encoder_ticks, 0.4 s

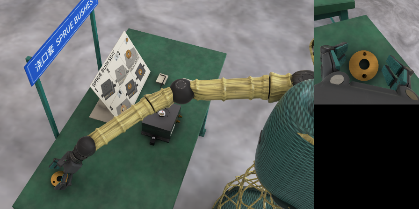R joints 81 -8 81 43 77 35 18, 1012 343 33, 52 46 -72, 66 -75 0, 100. Torso joints 654. Camera 392 901 1477, 17 -60 -78, -95 -31 2
2971,1953,2966,2535,2924,2447,2255,100,654

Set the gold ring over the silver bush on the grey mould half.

2971,1953,2967,2534,2926,2448,2253,43,654
